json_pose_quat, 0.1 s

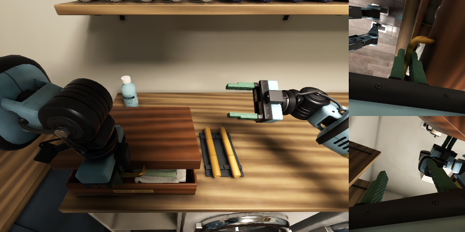R 485 -161 257, 4 100 2, -84 5 -54, 75. L 312 134 159, 1 0 -100, 100 2 1, 10. Base. Head 0 42. Camera 147 0 503, 74 0 -67, 0 -100 0
{"right": {"position": [0.485, -0.161, 0.257], "rotation": [0.634, -0.606, 0.348, 0.331], "gripper": 0.075}, "left": {"position": [0.312, 0.134, 0.159], "rotation": [0.003, 0.700, 0.714, 0.002], "gripper": 0.010}, "base": [0.000, 0.000, 0.000], "head": [0.000, 0.733]}

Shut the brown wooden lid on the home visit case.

{"right": {"position": [0.487, -0.161, 0.257], "rotation": [0.634, -0.605, 0.349, 0.331]}, "left": {"position": [0.308, 0.133, 0.128], "rotation": [0.003, 0.697, 0.717, -0.001], "gripper": 0.008}, "head": [0.000, 0.732]}
